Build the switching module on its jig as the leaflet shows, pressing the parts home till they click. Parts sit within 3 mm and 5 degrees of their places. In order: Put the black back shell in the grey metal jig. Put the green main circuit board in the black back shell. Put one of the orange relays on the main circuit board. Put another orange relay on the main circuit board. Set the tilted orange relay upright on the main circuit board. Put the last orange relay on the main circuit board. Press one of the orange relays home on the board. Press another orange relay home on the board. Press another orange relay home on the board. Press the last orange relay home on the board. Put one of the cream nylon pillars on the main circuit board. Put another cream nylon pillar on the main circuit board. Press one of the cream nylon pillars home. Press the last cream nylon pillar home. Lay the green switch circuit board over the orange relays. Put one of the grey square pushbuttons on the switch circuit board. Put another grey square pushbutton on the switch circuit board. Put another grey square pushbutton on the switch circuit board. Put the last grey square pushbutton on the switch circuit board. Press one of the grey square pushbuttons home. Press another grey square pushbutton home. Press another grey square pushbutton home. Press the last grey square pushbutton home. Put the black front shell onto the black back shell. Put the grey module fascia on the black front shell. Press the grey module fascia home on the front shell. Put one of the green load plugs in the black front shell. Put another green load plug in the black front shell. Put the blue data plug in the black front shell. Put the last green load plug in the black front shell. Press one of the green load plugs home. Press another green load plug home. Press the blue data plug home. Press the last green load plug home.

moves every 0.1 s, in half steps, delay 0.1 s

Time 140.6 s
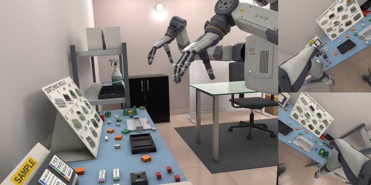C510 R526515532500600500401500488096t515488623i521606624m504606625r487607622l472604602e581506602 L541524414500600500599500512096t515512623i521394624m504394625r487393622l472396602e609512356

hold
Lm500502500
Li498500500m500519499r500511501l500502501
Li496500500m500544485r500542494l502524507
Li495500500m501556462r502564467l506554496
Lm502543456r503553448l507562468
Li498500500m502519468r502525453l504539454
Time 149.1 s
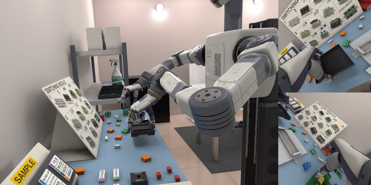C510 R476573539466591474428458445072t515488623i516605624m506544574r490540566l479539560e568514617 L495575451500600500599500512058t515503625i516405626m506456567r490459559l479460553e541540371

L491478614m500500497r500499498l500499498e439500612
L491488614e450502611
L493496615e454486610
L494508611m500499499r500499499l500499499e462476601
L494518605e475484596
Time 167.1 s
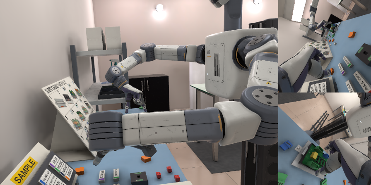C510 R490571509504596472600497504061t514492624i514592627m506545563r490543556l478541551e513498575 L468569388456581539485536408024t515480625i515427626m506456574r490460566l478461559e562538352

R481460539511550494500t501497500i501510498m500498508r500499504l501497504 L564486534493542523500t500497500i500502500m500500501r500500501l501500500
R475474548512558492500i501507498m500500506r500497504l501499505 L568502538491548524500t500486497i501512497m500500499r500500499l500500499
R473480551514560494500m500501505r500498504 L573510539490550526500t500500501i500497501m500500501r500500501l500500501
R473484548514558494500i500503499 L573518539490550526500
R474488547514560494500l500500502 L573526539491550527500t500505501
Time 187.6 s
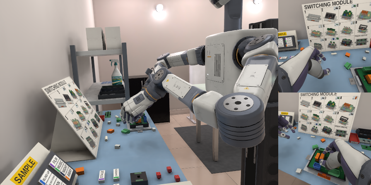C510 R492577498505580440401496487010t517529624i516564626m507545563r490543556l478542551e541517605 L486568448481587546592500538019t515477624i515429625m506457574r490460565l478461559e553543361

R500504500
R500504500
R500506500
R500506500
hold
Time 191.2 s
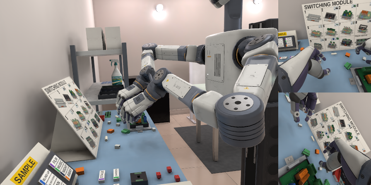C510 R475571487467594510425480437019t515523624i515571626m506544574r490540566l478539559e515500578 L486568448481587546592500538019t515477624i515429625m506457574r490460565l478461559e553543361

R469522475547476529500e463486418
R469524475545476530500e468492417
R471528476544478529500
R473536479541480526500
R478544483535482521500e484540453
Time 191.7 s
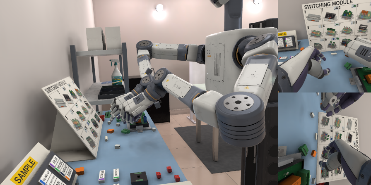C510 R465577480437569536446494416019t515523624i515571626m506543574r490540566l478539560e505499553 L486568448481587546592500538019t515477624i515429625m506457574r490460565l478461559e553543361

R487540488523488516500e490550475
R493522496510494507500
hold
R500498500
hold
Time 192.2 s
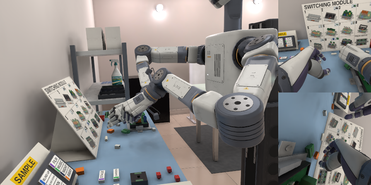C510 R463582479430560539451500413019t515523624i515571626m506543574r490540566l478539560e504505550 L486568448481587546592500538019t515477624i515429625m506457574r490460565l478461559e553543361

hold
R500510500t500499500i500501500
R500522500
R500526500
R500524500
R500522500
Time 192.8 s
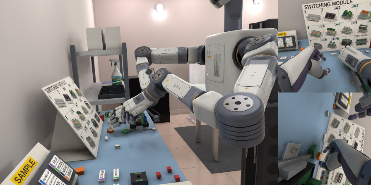C510 R463586479430560539451500413020t515522624i515571626m506544574r490540566l478539560e503508549 L486568448481587546592500538019t515477624i515429625m506457574r490460565l478461559e553543361

R500518500e502524504
R500510500e502518507
Re502508504
hold
hold
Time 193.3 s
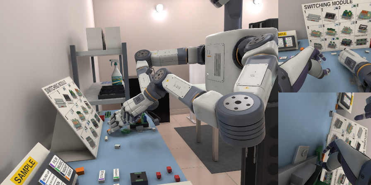C510 R463589479430560539451500413020t515522624i515571626m506544574r490540566l478539560e504512550 L486568448481587546592500538019t515477624i515429625m506457574r490460565l478461559e553542361

R500502500t500505500i500494500
hold
Ri500494500
Rt500504500i500494500
Rt500504500i500494500
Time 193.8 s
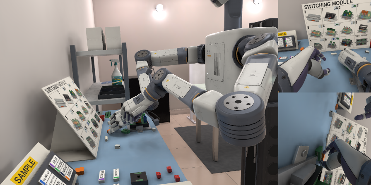C510 R462589479430560539451500413013t515527624i515566626m506544574r490540566l478539560e504512550 L486568448481587546592500538019t515477624i515429625m506457574r490460565l478461559e553542361

Rt500500499i500497499
Rt501506498i501492497m500500499r500500499l501500499
Rt501513496i502486495m500500497r500500497l501500497
R500496500t502518495i503484494
R504476504494502497500i502485495m500500497r500500497
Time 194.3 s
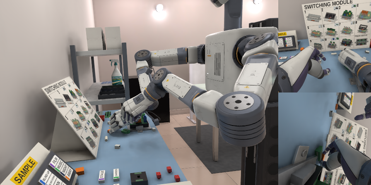C510 R462589479430560539451500413011t515527624i515562625m506544572r490540564l479539558e504512550 L486568448481587546592500538019t515477624i515429625m506457574r490460565l478461559e553542361

R509454508485506492500m500500497r500500497l501500498e504470528
R516446515474514484500m500500497l501500498
R522450523466518478500m500500497r500500497l500500498
R527458527460522472500m500500497r500500497l500500498
R527462530456524471500
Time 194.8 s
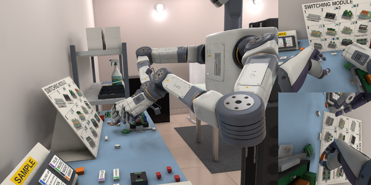C510 R467579482443575532442490419010t515528624i515562625m506544568r490540560l479539555e507506563 L486568448481587546592500538019t515477624i515429625m506457574r490460565l478461559e553542361

R528468531455526470500m500500497r500501498l500501498e535492575
R530472533456524471500
R530474530456524471500m500500497r500501498l500501498
R530476533453524471500
R530480533453524471500
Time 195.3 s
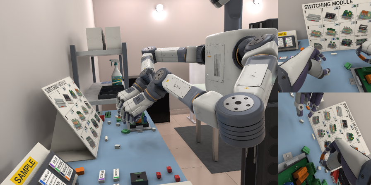C510 R475571489471596506422480441010t515528624i515562625m506544564r490541557l478541552e518507583 L486568448481587546592500538019t515477624i515429625m506457574r490460565l478461559e553543361

R530484533455526470500m500501499r500502499l500501499e556508567
R530488533456524471500e557508560
R530490533455524470500
R531494534455524470500
R531498534455524470500
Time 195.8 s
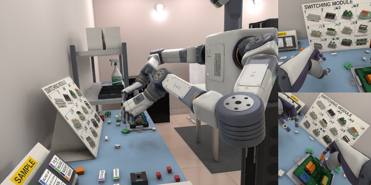C510 R483568496493596474408484465011t515528624i515562625m506545563r490543556l478542551e530509597 L486568448481587546592500538019t515477624i515429625m506457574r490460565l478461559e553543361

R530508533456524471500
R528518528459522474500
R519540520474514481500
R509554511487508491500
R501540501
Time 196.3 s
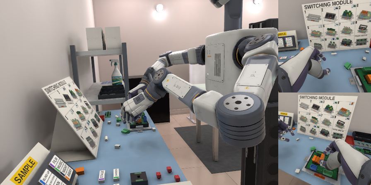C510 R491572503507581441401500487011t515528624i515562625m506545563r490543556l478542551e546516608 L486568448481587546592500538019t515477624i515429625m506457574r490460565l478461559e553543361

hold
hold
hold
R499502499
R497506497500498500500
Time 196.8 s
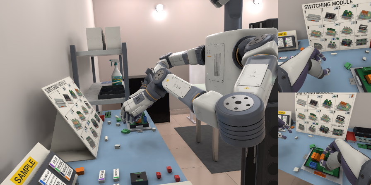C510 R491576502507580440401500488011t515528624i515562625m506545563r490543556l478542551e545517607 L486568448481587546592500538019t515477624i515429625m506457574r490460565l478461559e553543361

R497508497
R500510500
R500510500
R500506500
R500504500
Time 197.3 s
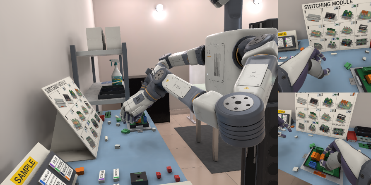C510 R491578502508580441401500487011t515528624i515562625m506545563r490543556l478542551e545518607 L486568448481587546592500538019t515477624i515429625m506457574r490460565l478461559e553543361

R500504500
R500504500
hold
hold
hold
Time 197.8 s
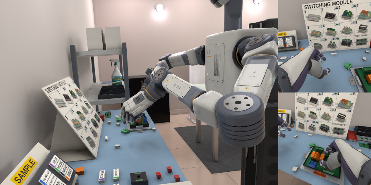C510 R491579502508580440401500488011t515528624i515562625m506545563r490543556l478542551e544518607 L486568448481587546592500538019t515477624i515429625m506457574r490460565l478461559e553543361

Rt500509498i501492498
Rt501500500i500499500
Rt500498500i500502500
Rt500496500i500504500
hold
hold
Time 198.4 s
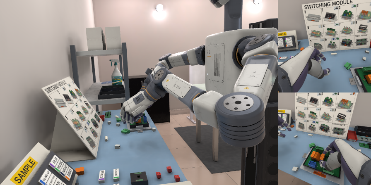C510 R491579502508580440401500487015t515525624i515565625m506545563r490543556l478542551e544518607 L486568448481587546592500538019t515477624i515429625m506457574r490460565l478461559e553543361

Ri500503500m500499505r500500503l500499504
Rm500499506r500499504l500499503
Rm500500506r500498507l501498506
R500498500i500501500m500498504r499499504l500499503
R500496500m500498504r499500504l500500503
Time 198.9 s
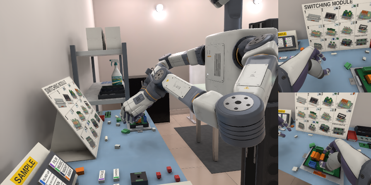C510 R491579502508580440401500487018t515524624i515569625m506544568r491541560l478540554e544518607 L486568448481587546592500538019t515477624i515429625m506457574r490460565l478461559e553543361

R500494500m500499504r500500502l500500502
R500490500m500501504r500500502
R500484500m500501502r500500502e499484501
R500474497506498503500r500500502l501500501
R501462493513498506500m500501501
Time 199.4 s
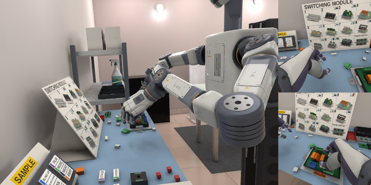C510 R491576502507580441401500487018t515523624i515570625m506543574r490541565l478540558e544515607 L486568448481587546592500538019t515477624i515429625m506457574r490460565l478461559e553543361

R503462484524496509500r500499501
R506472478536496511500l500499501
R506484473543496512500
R504492469547498510500
R506500470543502506500
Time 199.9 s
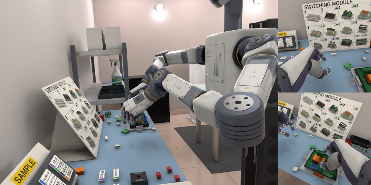C510 R492570499501592462401495484018t515523624i515570625m506544575r490540566l479539560e536512601 L486568448481587546592500538019t515477624i515429625m506457574r490460565l478461559e553543361

R506512473537504504500e424482429
R503516481526504502500
R500508492513502501500
hold
hold
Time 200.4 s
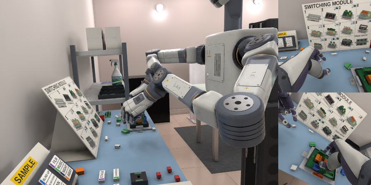C510 R492572494497599488401495485018t515523624i515570625m506544575r490540566l478539560e520509586 L485568448481587546592500538019t515477624i515429625m506457574r490460565l478461559e553543361

hold
R500510497511506497500t500501500i500497499
R500520494519510493500t501507499i501492498m500500498r500500498l501501499
R500524494515506495500t500502500i500497500m500500499r500500499l501500500
R499524499507502498500t501507499i501493499m500500498r500500498l500501498
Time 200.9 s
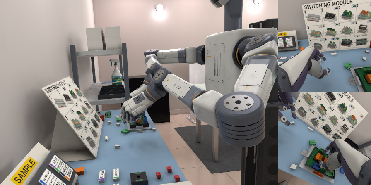C510 R493574494499600497401499488013t515527624i516566624m506544574r490540565l479539559e516509580 L486568448481587546592500538019t515477624i515429625m506457574r490460565l478461559e553543361

R500522503t499497501i499504501m500500501r500500501l500500501
R501518501t499498501i499503501
Ri499505501
Rt500496501i499504501
R501510501
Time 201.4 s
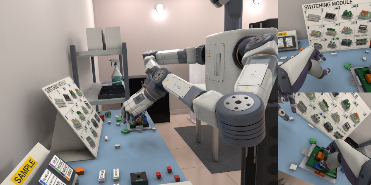C510 R492577494499600498401499489012t515528624i515567625m506544574r490540566l479539560e515511580 L486568448481587546592500538019t515477624i515429625m506457574r490460565l478461559e553543361

Rt501495501
R503506503i499503501
R503494503t500495501
R503480503t500494501
R501470501
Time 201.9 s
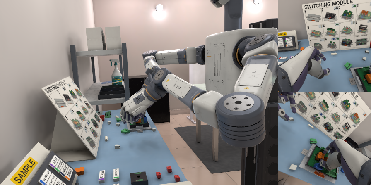C510 R492577494499600498401499489014t515527624i515568626m506544574r490540566l479539560e515511580 L486568448481587546592500538019t515477624i515429625m506457574r490460565l478461559e553543361

R500468500i500500499
R500480500t500501499i500499499
R500492500t500503499
Ri500499500
hold
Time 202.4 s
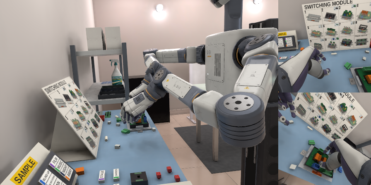C510 R492572494500600498401499489016t515525624i515569625m506544574r490540566l479539560e516508580 L486568448481587546592500538019t515477624i515429625m506457574r490460565l478461559e553543361

Rt500499500i500501500
R500508500t501505499i501495499m500500499r500500499l500500499e499494499
R500516503503498500500t500502500i500498500m499500500r500501500e499500501
R499520504t501505499i501494499m500500499r500500499e499506499
R499520504t501510498i501490498m500500497r500500497l500500498
R499512501t500502500i500498500m500500501r500499500l501500500
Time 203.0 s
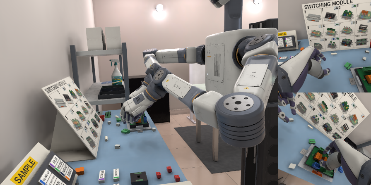C510 R492575495500600499401500488008t516530623i516563624m506544573r490540565l478539559e516509580 L486568448481587546592500538019t515477624i515429625m506457574r490460565l478461559e553543361

Rt500506499i500495499m500500499r500500499l501500499
Rt499494502i499507502m500500502r500500502l500500502
Rl500500501
Rt499489501i499510501
Ri500507500m500500501
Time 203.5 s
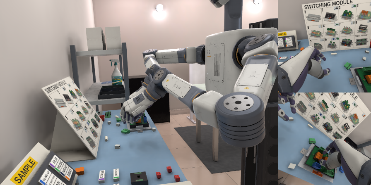C510 R492576495500600499401500488011t515529624i515565626m506544574r490540566l479539559e516509580 L486568448481587546592500538019t515477624i515429625m506457574r490460565l478461559e553543361

Ri500505500
hold
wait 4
Rt501502500i500497499
Rt501508499i500492498m500500498r500500499l500500499
Rt501502500i500498500m500500499r500501500l501500500
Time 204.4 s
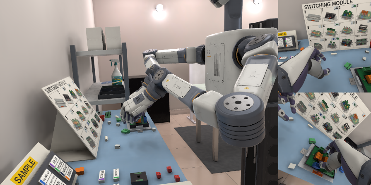C510 R492576495500600499401500488019t515523624i516570625m506544574r490540566l479539559e516509580 L486568448481587546592500538019t515477624i515429625m506457574r490460565l478461559e553543361

Rt501507499i501493499m500500498r500500498l500500499
Rt500499500i500501500m500500501r500500501l500500501
Rt500507499i500494499m500500499r500500499l500500499
Rt499499500i499501500m500500501r500500501l500500501
Rt500506499i500494499m500500499r500500499l500500499
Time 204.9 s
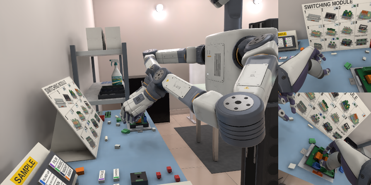C510 R492576495500600499401500488008t515530623i516563624m506543573r490540565l479539559e516509580 L486568448481587546592500538019t515477624i515429625m506457574r490460565l478461559e553543361

Rt500499501i500501501m500500501r500500501l500500501
Rt500497501i500503501m500500501
Ri499505501
hold
hold
